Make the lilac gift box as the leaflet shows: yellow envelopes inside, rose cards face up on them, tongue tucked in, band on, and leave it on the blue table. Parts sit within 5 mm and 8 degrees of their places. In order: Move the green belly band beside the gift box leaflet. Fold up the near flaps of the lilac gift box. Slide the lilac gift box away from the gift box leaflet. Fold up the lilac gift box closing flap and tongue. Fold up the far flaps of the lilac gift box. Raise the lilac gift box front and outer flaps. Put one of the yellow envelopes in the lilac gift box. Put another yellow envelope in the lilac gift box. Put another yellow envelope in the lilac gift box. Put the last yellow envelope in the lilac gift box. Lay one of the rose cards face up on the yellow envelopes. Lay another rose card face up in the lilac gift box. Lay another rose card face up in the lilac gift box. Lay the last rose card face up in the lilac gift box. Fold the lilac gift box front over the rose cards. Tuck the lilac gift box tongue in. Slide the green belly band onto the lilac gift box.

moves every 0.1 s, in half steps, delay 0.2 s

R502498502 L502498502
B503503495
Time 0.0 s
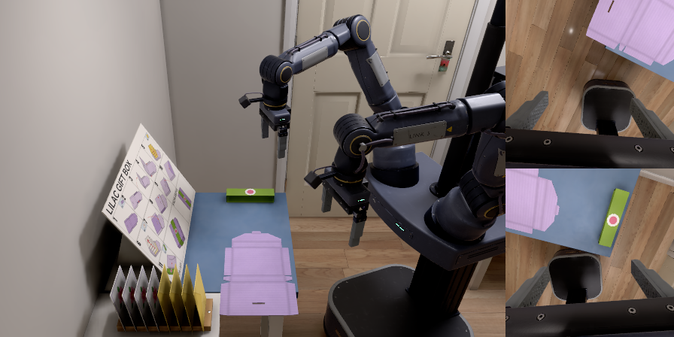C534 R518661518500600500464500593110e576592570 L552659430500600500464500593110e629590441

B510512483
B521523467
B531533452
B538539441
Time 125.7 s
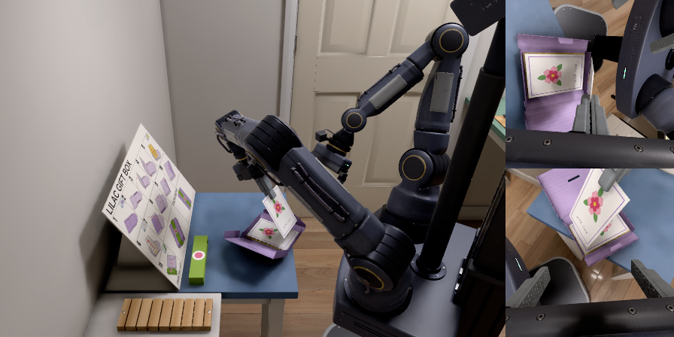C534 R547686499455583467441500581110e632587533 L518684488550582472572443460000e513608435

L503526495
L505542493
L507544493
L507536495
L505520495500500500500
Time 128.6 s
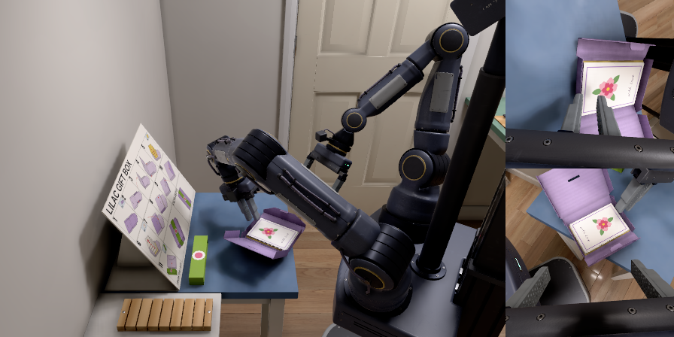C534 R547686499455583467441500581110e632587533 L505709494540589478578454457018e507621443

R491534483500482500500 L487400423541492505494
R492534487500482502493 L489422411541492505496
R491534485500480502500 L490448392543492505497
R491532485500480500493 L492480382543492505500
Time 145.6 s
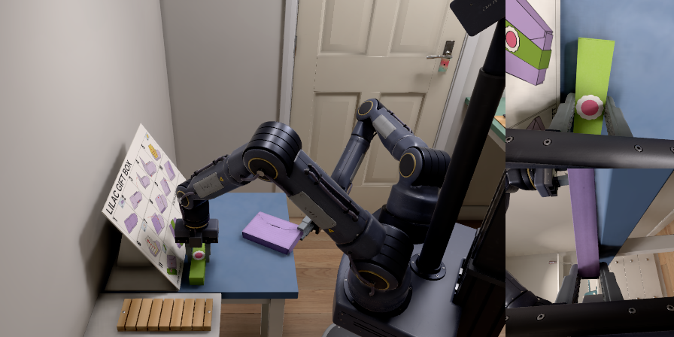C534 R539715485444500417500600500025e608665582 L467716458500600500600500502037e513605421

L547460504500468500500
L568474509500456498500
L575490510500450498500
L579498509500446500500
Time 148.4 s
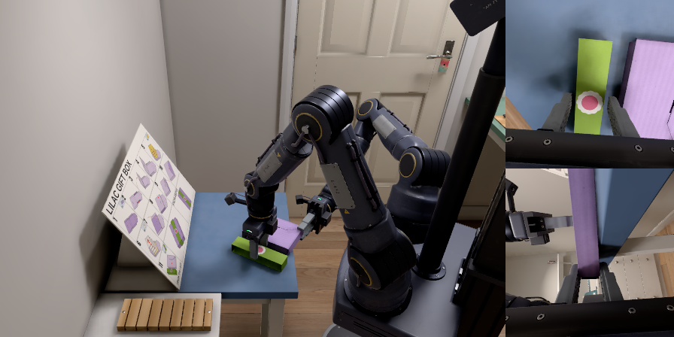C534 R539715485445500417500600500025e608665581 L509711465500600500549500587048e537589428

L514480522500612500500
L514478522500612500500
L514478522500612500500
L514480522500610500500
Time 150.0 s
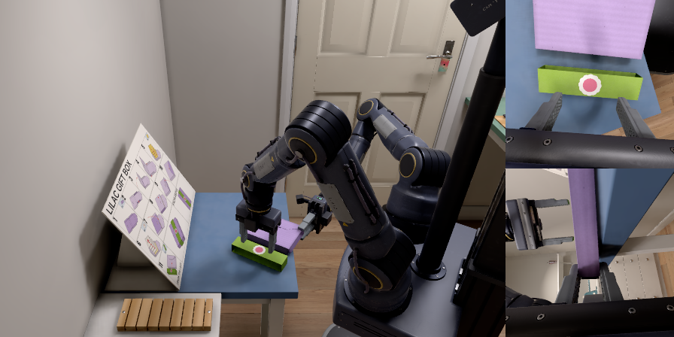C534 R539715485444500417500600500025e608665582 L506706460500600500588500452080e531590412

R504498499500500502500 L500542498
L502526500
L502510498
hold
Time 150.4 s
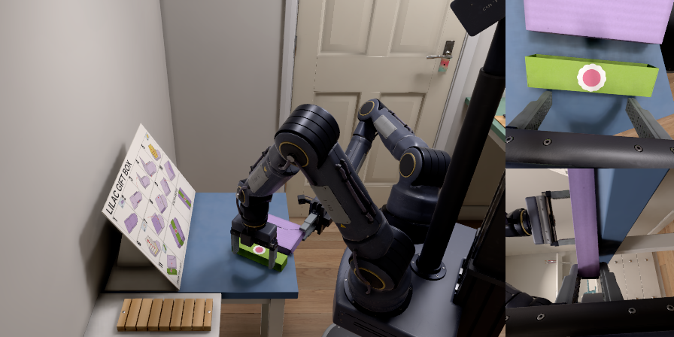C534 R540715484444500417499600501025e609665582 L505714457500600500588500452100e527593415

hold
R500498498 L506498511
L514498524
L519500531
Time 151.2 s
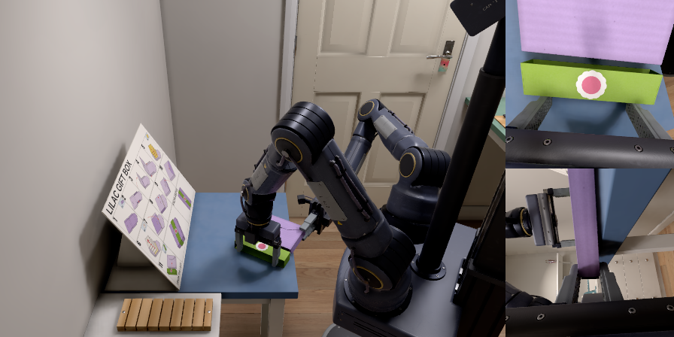C534 R540715484444500417499600501025e609666582 L508716462500600500588500452100e526594420

L511500514
L511500516
L514500522
L516498524
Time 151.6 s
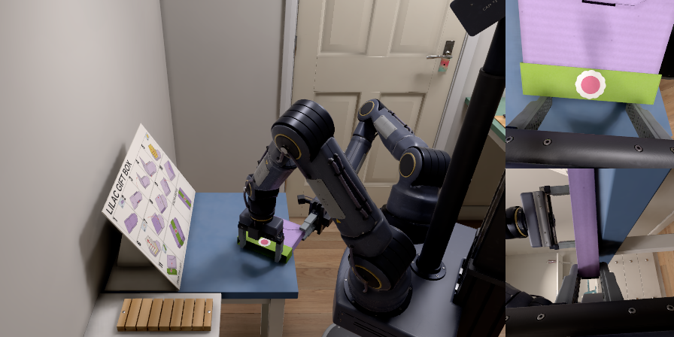C534 R540715484444500417499600501025e609666582 L510716466500600500588500452100e526594422

L516498522
L509498515
hold
hold
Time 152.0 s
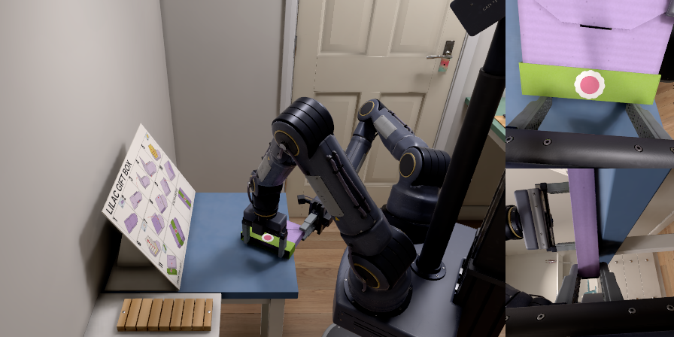C534 R540715484444500417499600501025e609666582 L512716471500600500588500452100e527594426

hold
R502500498 L501486496
L501474496
L502476498
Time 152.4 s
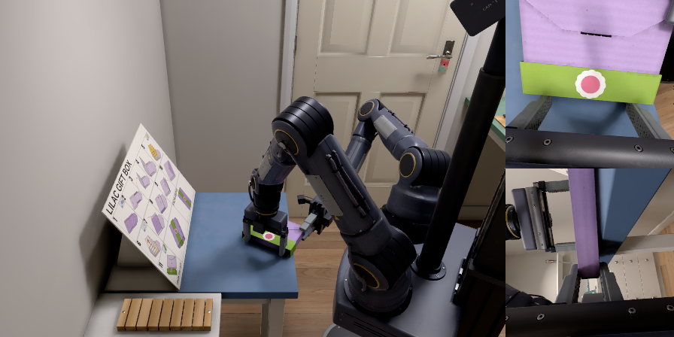C534 R540715484444500417499600501025e609666582 L513716472500600500588500452100e526594426

L503490504
L508498513
L514500520e506500523
L516500524
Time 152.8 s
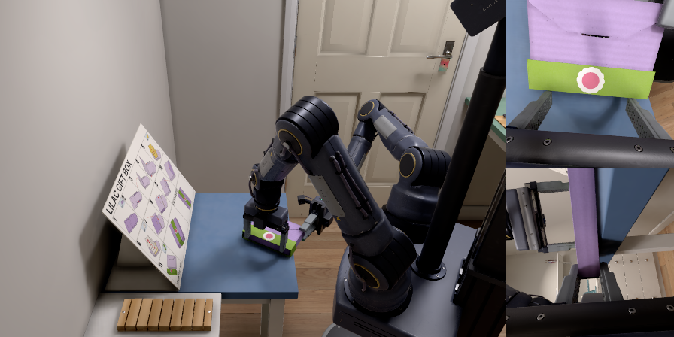C534 R540715484444500417499600501025e609666582 L513712472500600500588500452100e528593424

L516500524
L514498524500500500500
L514498522
L510500512
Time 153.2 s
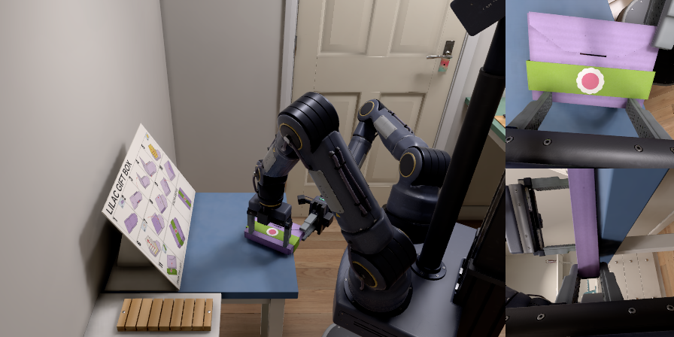C534 R540715484444500417499600501025e609666582 L516712477500600500588500452100e529593428

L505500503
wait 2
L502498500
L502498502
R500500498
hold
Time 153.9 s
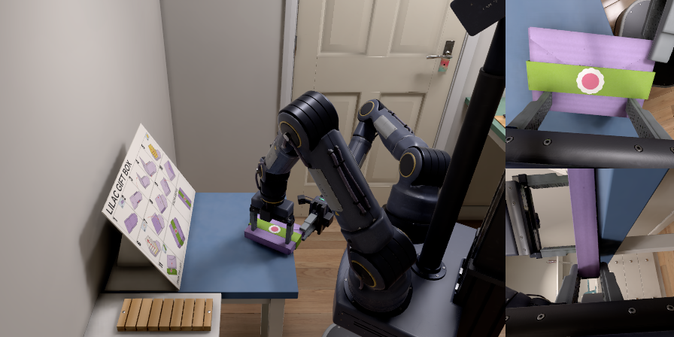C534 R540715484444500417499600501025e609666582 L517712480500600500588500452100e529593431

hold
hold
hold
R502498498500500500521
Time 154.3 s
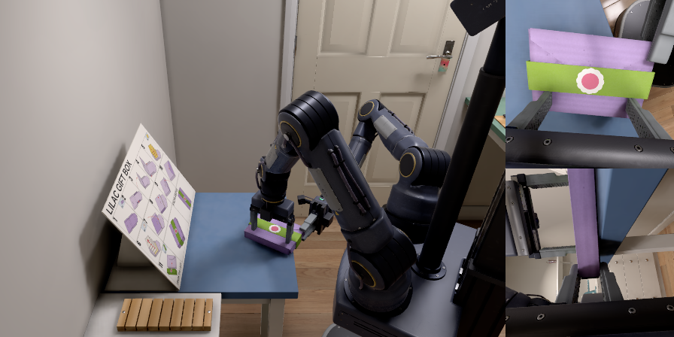C534 R540715484444500417499600501025e609666582 L517712480500600500588500452100e530593431

hold
hold
hold
hold
hold
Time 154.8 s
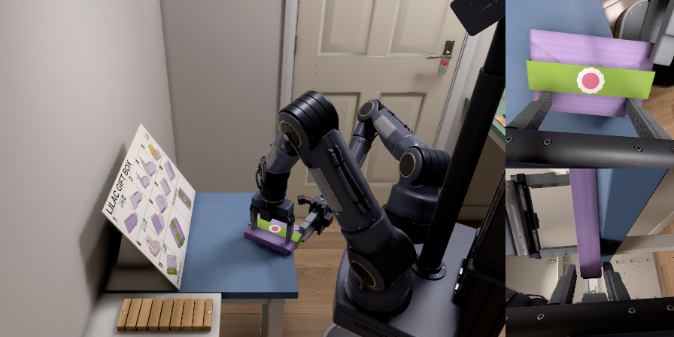C534 R540715484444500417499600500043e609666582 L517712480500600500588500452100e529593431

L500496498
L499480496
L501464492500494500496
L517468491500462500500
R505500505 L537484492500426500500
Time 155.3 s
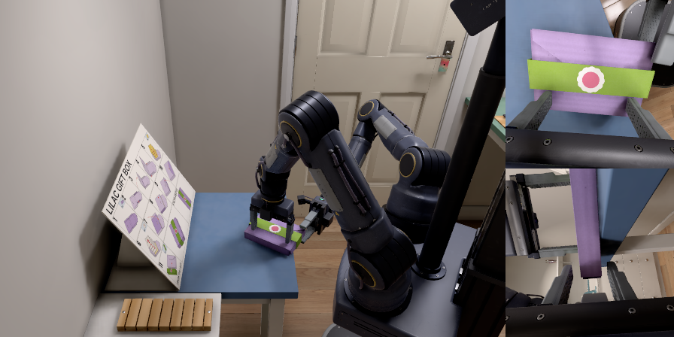C534 R540715484444500417499600500046e609666582 L517711480500600500588500452100e530593430

R526500536 L549494492500406500500
R548500569 L549494492500404500496
R561498587 L551494489500400500500
R559498583 L549494492500402500496
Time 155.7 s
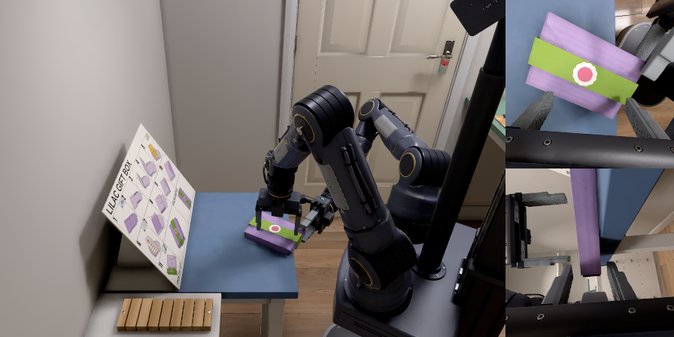C534 R542715487444500417499600500046e611664582 L523706478500600500600500492096e537589428

R548500569 L549496492500400500500
R535500549e520468497 L547500490500406500496
R518500525 L544518486500424500500
R507498507 L540538485502446500496
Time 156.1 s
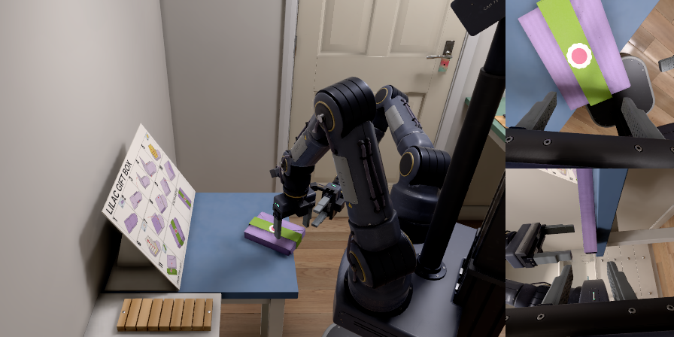C534 R553715504444500417499600501046e621652582 L533705477499600500581501559088e547585430

L528552487502470498500
L513552492500490498496
L503534495
L502510500500500500496
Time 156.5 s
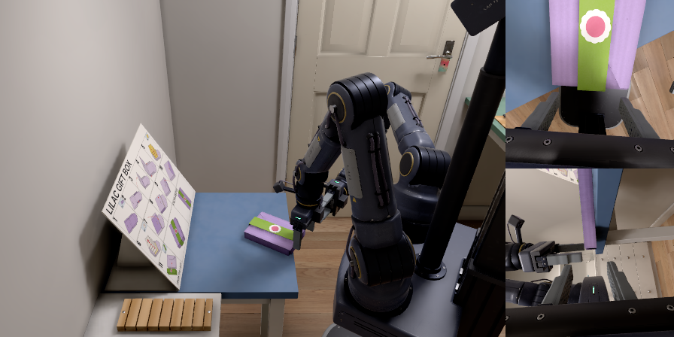C534 R556715507444500417499600500046e622649582 L541712475500600500550500587080e552585437

hold
L500498498
hold
hold
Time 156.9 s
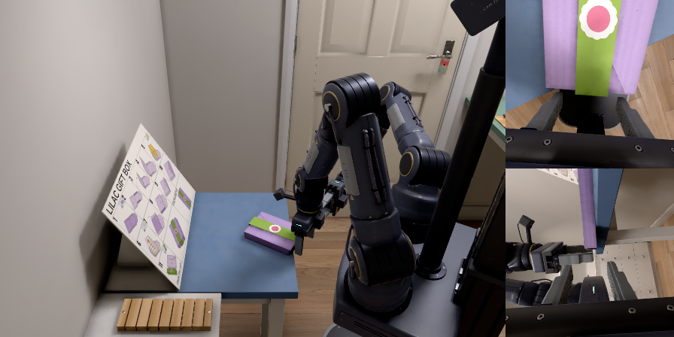C534 R556715507444500417499600500046e622649582 L542716475500600499549500587072e551587442

hold
R499500496 L500498498502500500497
L500498498502500500497
hold
L500500498
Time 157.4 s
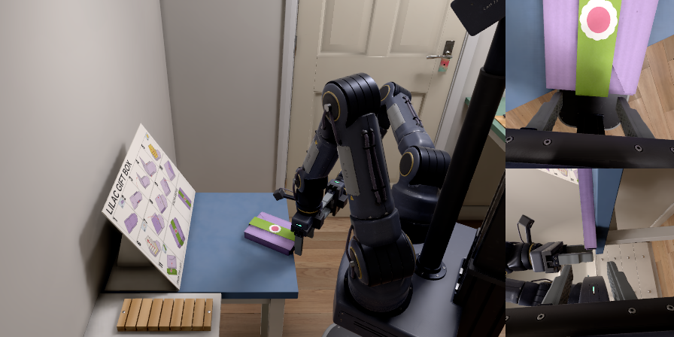C534 R556715507444500417499600500046e622650582 L541716475500600500549500587072e551587442

hold
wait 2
L487498504
L474498513
R500498498 L467500518
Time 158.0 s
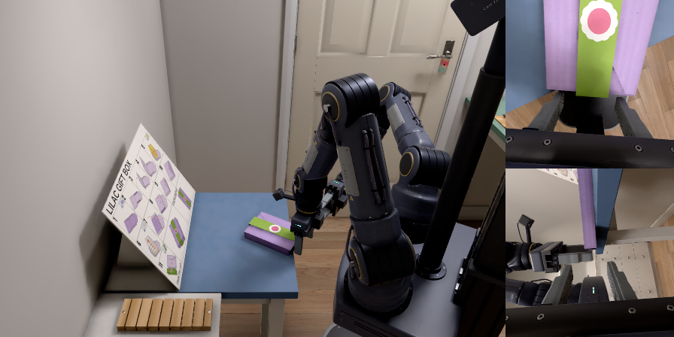C534 R556715507444500417499600500046e622650582 L541716475500600500549500587069e550587441

L467500518
L467500518
L467500518
L465498518
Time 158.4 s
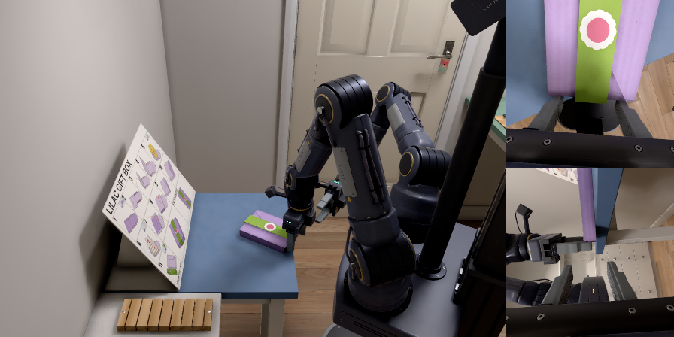C534 R555715507444500417499600500046e622650582 L535716478501600500549500587069e547589442

L468496518500500502500
L487490506
L505476495
L514438489
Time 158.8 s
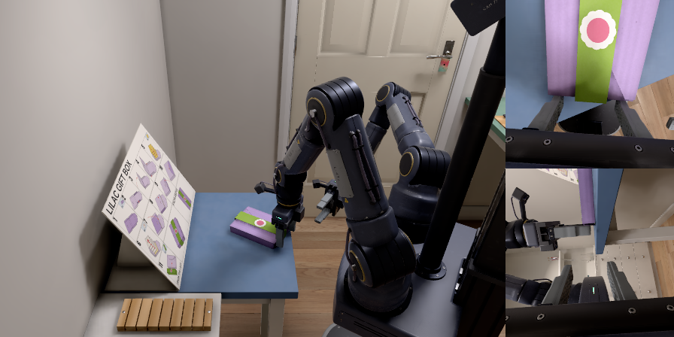C534 R555715507444500417499600500046e622650582 L528716482500600500549500587069e543591444

L512402490
L513388492
L511392492
L509416492
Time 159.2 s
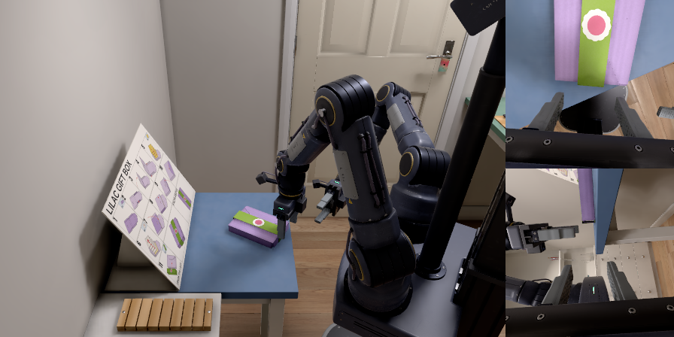C534 R556715507444500417499600500046e622650582 L529705481500600500549500587069e548586435

L507442495
L504470497
hold
hold
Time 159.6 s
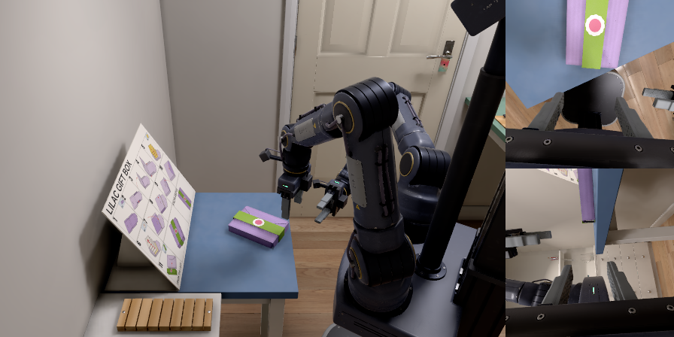C534 R555715507444500417499600500046e622650582 L531687480500600500549500587069e553582421

hold
hold
hold
L502500498
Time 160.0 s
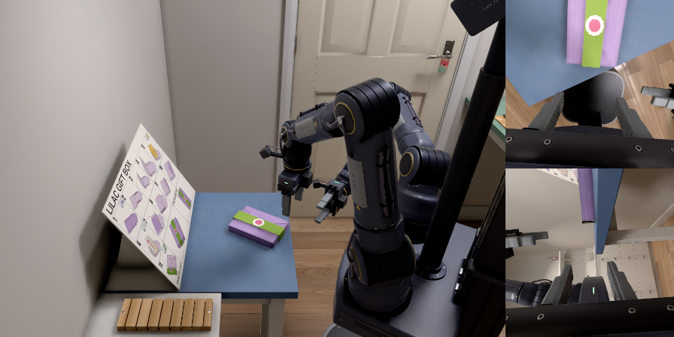C534 R555715507444500417499600500046e622650582 L531686480500600500549500587069e553582420

hold
hold
hold
hold
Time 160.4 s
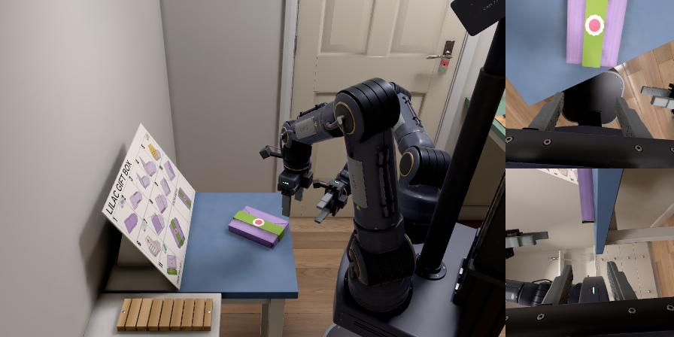C534 R555715507444500417499600500046e622650582 L531686480500600500549500587069e553582420

done
